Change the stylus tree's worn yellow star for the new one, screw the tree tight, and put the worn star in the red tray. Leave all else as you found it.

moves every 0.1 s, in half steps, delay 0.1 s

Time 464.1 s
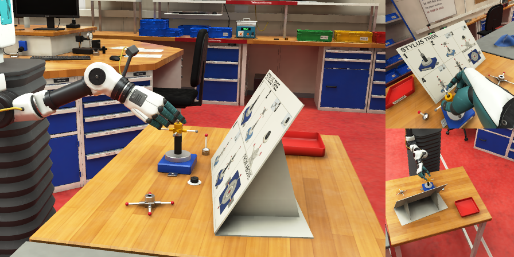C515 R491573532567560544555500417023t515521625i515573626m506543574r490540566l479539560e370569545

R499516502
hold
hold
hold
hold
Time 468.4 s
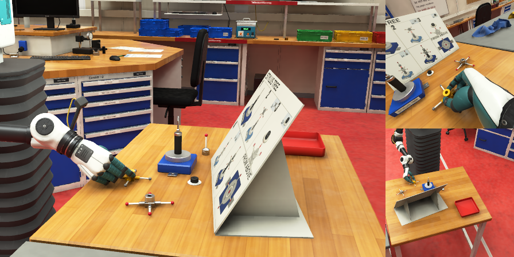C515 R462600509569560541551500414008t515530624i516563626m507544566r490542559l479541553e336568522

hold
hold
Rt501504499i500495498
Rt500501500i500498500
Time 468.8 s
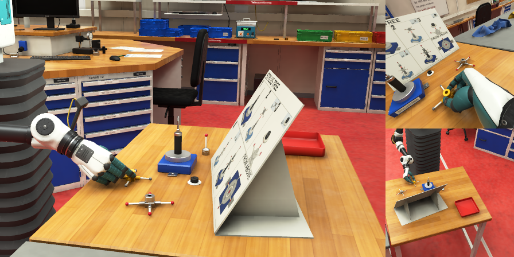C515 R462600509569560541551500414008t515530625i515563626m507544566r490542559l479541553e337568522

Rt500499500i500501500
Rt500497500i500503500
Rt500495500i500505500
Rt500489500i500512500m500499503r500500502l500499502
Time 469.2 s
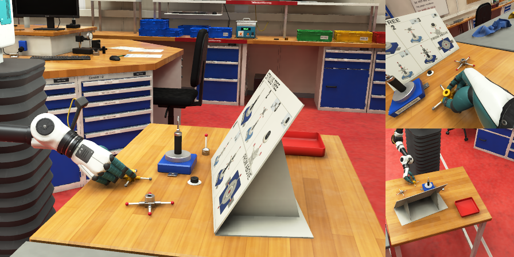C515 R462600509569560541551500414015t515526625i515567626m507544566r490542559l479541554e337568522

Rt500492500i500509500m500498504l500499504
Rm500500506
Rm499501505r500500502l500499504
Rl500500502
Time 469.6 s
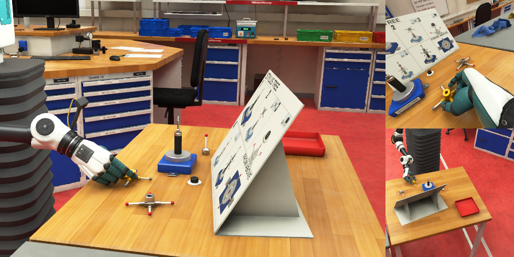C515 R462600509569560541551500414025t515519625i515575626m506543573r490541562l478539558e337568522

R500494502i500499500r500500502l500500502
R500480502m500500501r500500502
R500464500r500500502l501500501
R504444493500496500500
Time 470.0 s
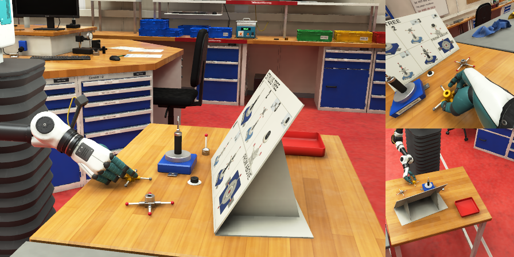C515 R462597509569560541551499414025t515519625i515574626m506543574r490541564l478539560e336568521

R511434479500492500500r500499501
R526448448500486500500r500499501
R537472423500480500500
R542494409500478500500
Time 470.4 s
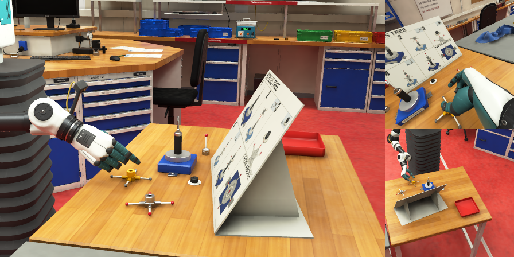C515 R466588501565560547558500419025t515519625i515574626m506543574r490541565l479539560e340561507

R538500412500478500500r500500501
R536500419501480498500
R534500428501482498500
R531500433500484500500
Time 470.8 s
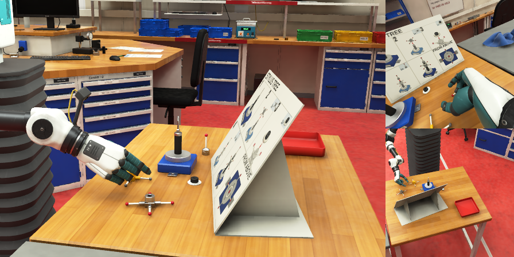C515 R473589485559559556569500428025t515519625i515574626m506543574r490541566l479539560e349552495

R528500438498484500500
R526500440500484500500
R520498456500488500500
R511494479
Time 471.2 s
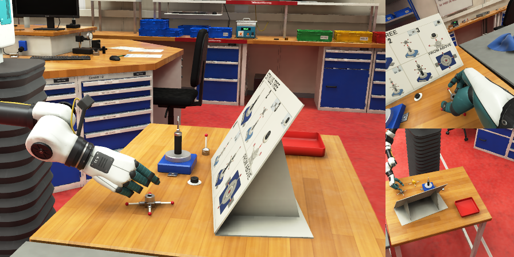C515 R478589472553558562576500436025t515519625i515574626m506543574r490541566l479539560e360546490

hold
hold
R497496505500500500500
hold
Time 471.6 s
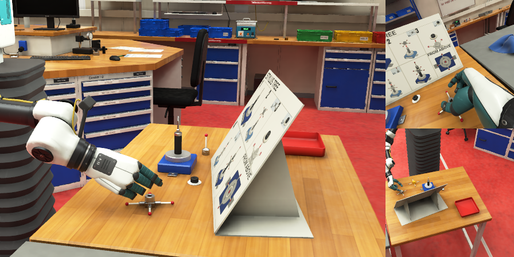C515 R478589472552559562577500436025t515519625i515574626m506543574r490541566l479539560e361545490

hold
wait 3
R497494505
hold
hold
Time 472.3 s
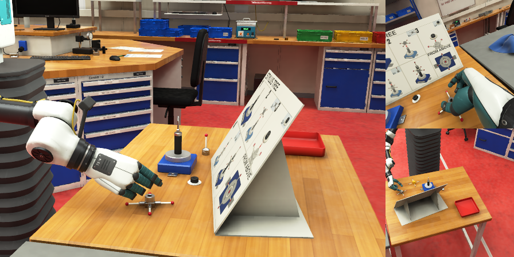C515 R478589472552559562577500436025t515519625i515574626m506543574r490541566l479539560e361545490

hold
R499512502t500502500
R499528502500498500500
R499540504
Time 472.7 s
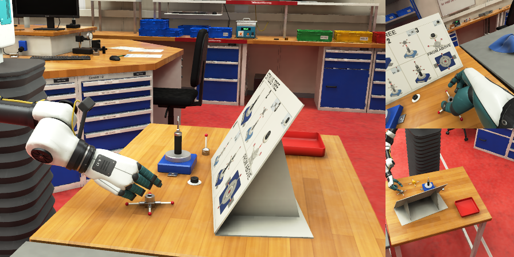C515 R478593472552558563577500436023t515521625i515574626m506543574r490541566l479539560e362546491

R501538504
R500532502
R499524502
hold
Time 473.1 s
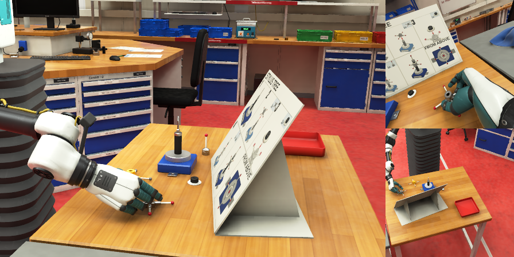C515 R478599472552558563577500437023t515521625i515574626m506543574r490541566l479539560e366548494

R497502503
hold
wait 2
R499496504t500505500i499494500
hold
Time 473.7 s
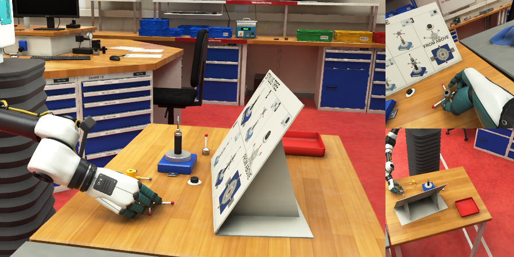C515 R478600472552559563577500436019t515523625i515571626m506543574r490541566l479539560e366548494

Rt500505500i500493500
R499496502t500505500i500492500
Rt500505500i501492500
Rt500505500i501492500
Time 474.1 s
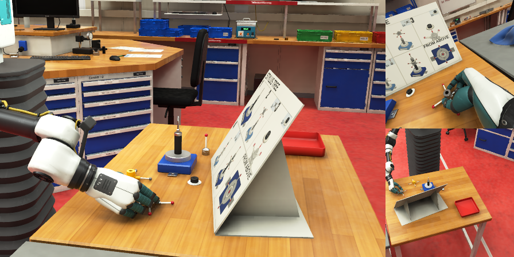C515 R478600472552559563577500436011t515528625i515564626m506543574r490541566l479539560e366548494

Rt500505499i500496499
Rt500504499i500493498r500500499
Rt501508497i502490496m500500498r500500497l500500498
Rt501512496i502486495m500500497
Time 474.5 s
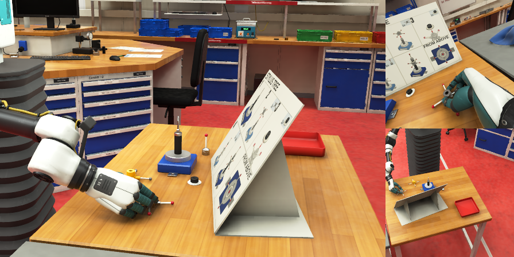C515 R478600472552559563577500436009t515529624i516560625m506544573r490541564l479539559e366548494

R499484504i502488496m500500497r500500497l501500497
R499464504t501513497m500500497r500500497
R503442520498502500500t501509498i501493498m500500497r500500497l501501497
R507422546498506500500t501506499i501496499m500500497r500500497
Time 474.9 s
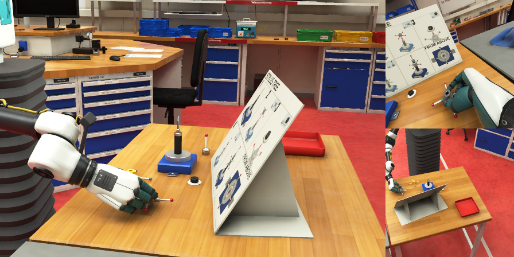C515 R478595473552559562577500436008t515529624i516560625m506544570r490540561l479539556e363547493

R512418575500508500500m500500497l500500498
R515422593502512500500t501508498i501494498m500500497r500501498l500500498
R519430600502512500500t501509498i501492498m500500497
R520432606500514500500t501511497i501491497m500500497r499501498l500501498
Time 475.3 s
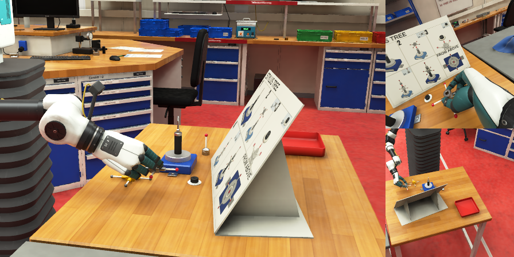C515 R481581489555559559573500431009t515529624i516561625m506544566r491541559l479540553e357553497

R522430608500514498500t501512497i501490497
R523430610500514498500t501512497i501489497m500501498r499501498
R521430610500514500500m500501498l500501499
R521430608500514500500
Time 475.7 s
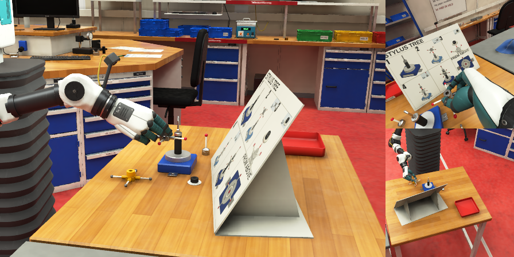C515 R486567512562559552565500424008t515530624i515561626m506545563r490542557l478541552e362562512

R521432608500512500500r500501499l500501499
R521442608500512500500
R518462597500510500500
R512498565500508500500
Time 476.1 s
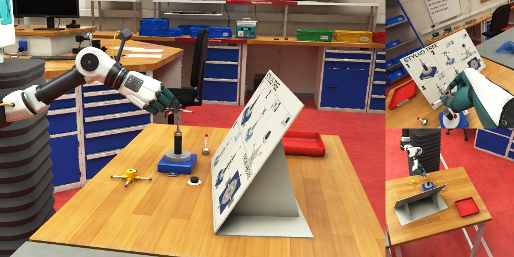C515 R490558529565559547559500419009t515529624i515560626m506545563r490543556l478542551e373567538

R506524532
R500524508
hold
hold
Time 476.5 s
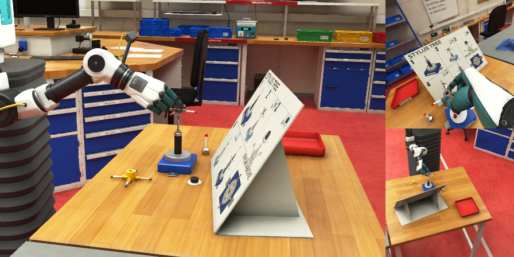C515 R491561532566559546557500418009t515529624i515560626m506545563r490543556l478542551e373568543

hold
hold
hold
hold
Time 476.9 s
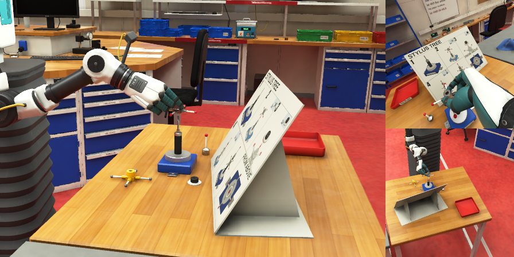C515 R491561532566559546558500418009t515529624i515560626m506545563r490543556l478542551e373568544

hold
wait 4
R500500500500492498500
R500502500500482498500
R501506498498476500500
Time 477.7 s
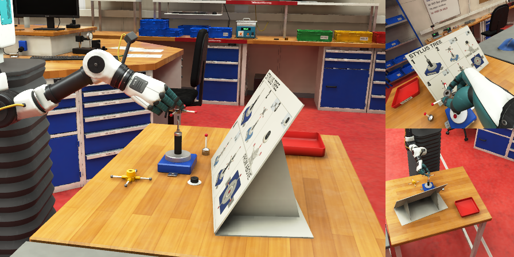C515 R491562533564559550562499421009t515529624i515560626m506545563r490543556l478542551e373568541

R501506498498478500500
R500508500498486500500
R499510502
R497506503500498500500
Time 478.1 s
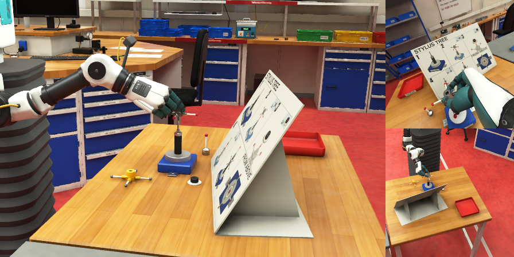C515 R491564532558560555570499428009t515529624i515560626m506545563r490543556l478542551e372567535

hold
hold
R499496502
hold
R499506502
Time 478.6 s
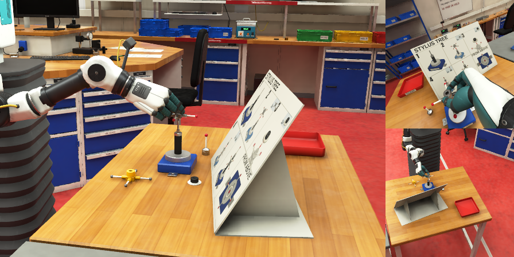C515 R491565532558559556570499428009t515529624i515560626m506545563r490543556l478542551e372567535

R499522502
R499536502
R499538502
R499534502
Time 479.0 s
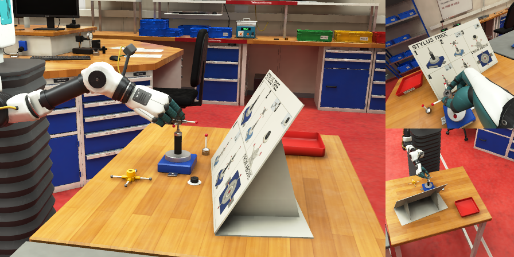C515 R491571532558560556570499428008t515529624i515560626m506545563r490543556l478542551e370568536

R499528502
R498518500
hold
hold
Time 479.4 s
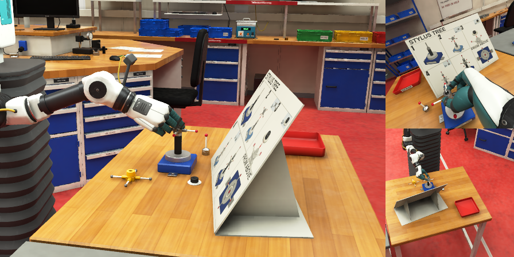C515 R491575532558559556570499428009t515529624i515560626m506545563r490543556l478542551e369568536

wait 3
Rt500506498i501494498
Rt499500500i500500501
R499496502t500498500i500502500
Rt500496500i499504500
Rt500490500i499512499m500500502r500499502l500499501
Rt500490500i500513499m500497504r500499504l501498505
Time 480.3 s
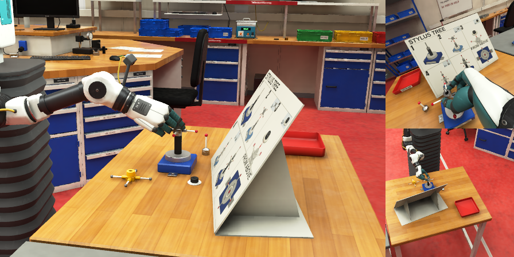C515 R491575532558560556570499428016t515524624i515566626m506545563r490542556l478542551e369568536

Rt500495500i500509500m500500505l500499503
Ri500503500m500500506r500499506l501499505
Rm500500506l501499504
Rm500500505r500499505
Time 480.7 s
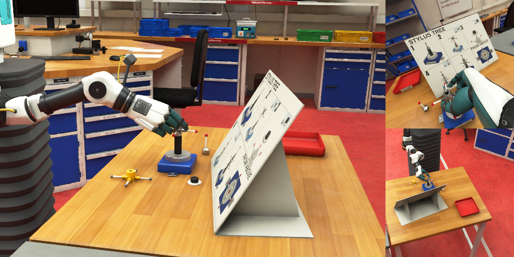C515 R491575532558559556570499428025t515519624i515575626m506544571r490541564l479539558e369568536

R499488502m500500504r500500502l500500502
R499470502r500500502l500500501
R501446498l500500501
R503426489
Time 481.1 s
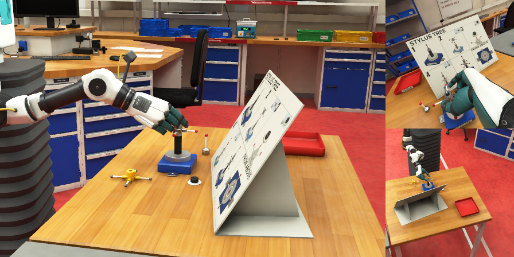C515 R491571532558559556570499428025t515519624i515575626m506544574r490541566l479539559e370568536

R514432466499504502500
R527462436497506503500
R537504415497510505500
R536542413497512505500
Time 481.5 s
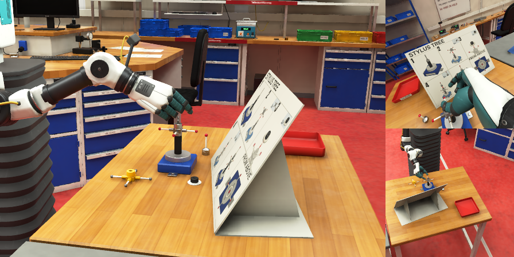C515 R497564519559562552566500425025t515519624i515575626m506544574r490541566l479539559e376563527

R530570429497512505500
R522590447495512505500
R514600466495512503500
R509608477495512503500
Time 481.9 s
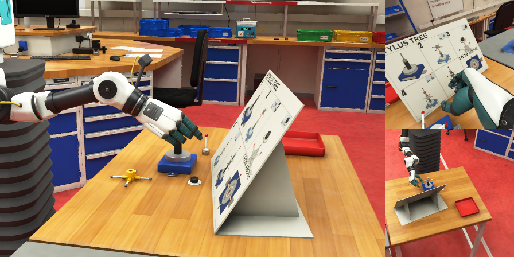C515 R501580509560565547561500421025t515519624i515575626m506544574r490541566l479539560e379562525

R506600484497510503500
R503582489497508503500
R502552493499506502500
hold
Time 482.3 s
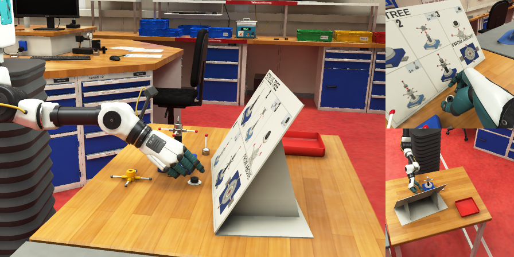C515 R503597506561567543557500418025t515519624i515575626m506544574r490541566l479539560e382562529

R498502500
hold
hold
hold
R499506502t500502500i500498500
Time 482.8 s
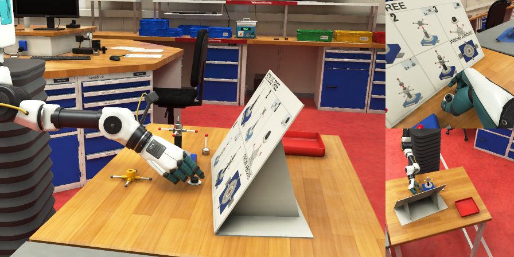C515 R503597506561567542557500418025t515519624i515575626m506544574r490541566l479539560e382562529

R497516503t500506499i501494499m500500499r500500499l500500499
R497522503t500501500i500499500m500499500r500499500l501500500
R497520503
R499510502m500500501l500500501
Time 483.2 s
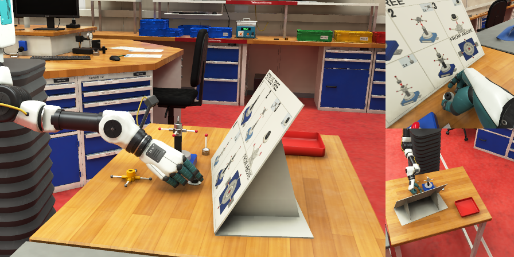C515 R503601506561567542557500418021t515522624i515572625m506543574r490540566l479539559e382562530

hold
hold
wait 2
Rt500506500i500494500r500501500
hold
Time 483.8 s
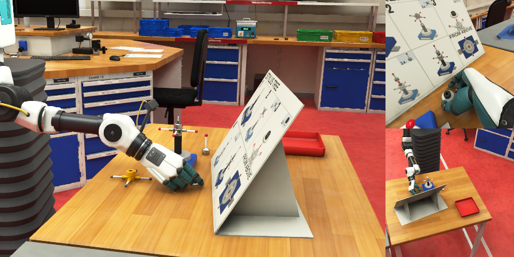C515 R503602506561567542557500418021t515522624i515572626m506543575r490540566l478539560e382562530

Ri500494500
Rt500504500i500494500
Rt500504500i500494500
Rt500504500i501494500
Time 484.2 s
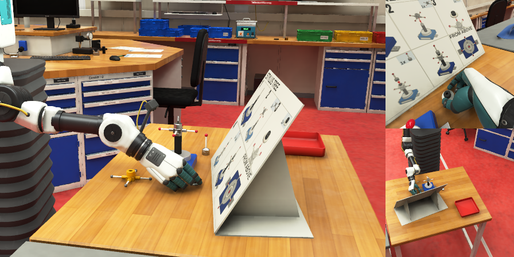C515 R503602506561567542557500418011t515528624i515564626m506543575r490541566l478539560e382562530

Rt500504500i501494500
Rt500504500i501494500
Rt500502499i500496499
Rt500507498i500493497m500500497r500500498l501500498
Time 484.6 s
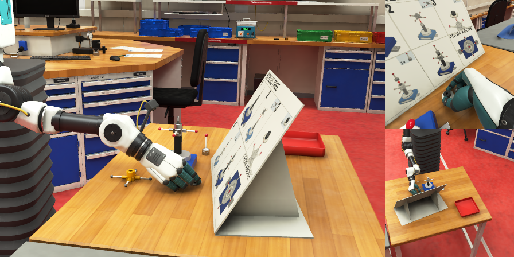C515 R503602506561567542557500418008t515529625i516560626m506544575r490541566l478539560e382562530

R499486502i501493497r500500497
R499468502t500510498i501492498m500500497l501500497
R497438505500498500500m500500497r500500497
R494408508500496500500m500500497r500500497l500500497
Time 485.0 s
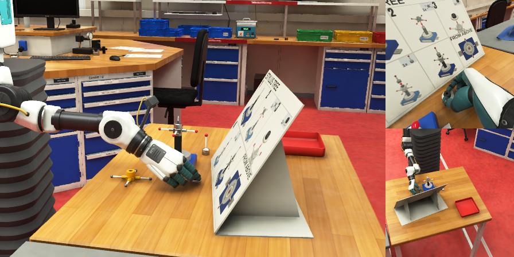C515 R503595506561567543557500418007t515531625i515561626m507544570r490540562l479539557e382562529

R493386512500494500500t501508498i502490497m500500497r500500497
R490378519500492500500
R488378528500490500500m500500497r500501497l500501498
R484380537500490500500
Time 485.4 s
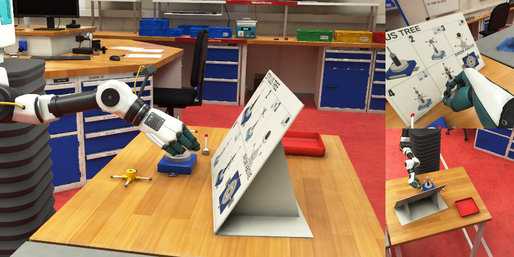C515 R501573510559567545561500421007t516530625i516561626m507544567r490541559l479540554e380561526

R478390553500488500500
R470406571500488500500t500508498i501491497m500501498r500501499l500501498
R464436589500488500500
R460476596500490500500
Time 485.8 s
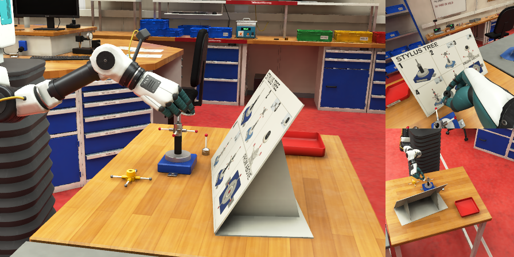C515 R495557524556567549566500425008t516530625i516561626m507545565r490542558l478541552e381562529

R467514582500492500500
R479536548
R491538521
R497520505500498500500
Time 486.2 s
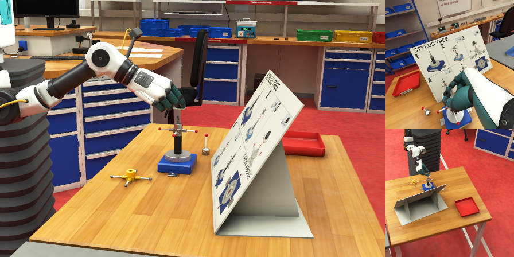C515 R491563532554567551568500427008t516530625i516561626m507545565r490542558l478541552e376566538

hold
hold
R499496502
hold
hold
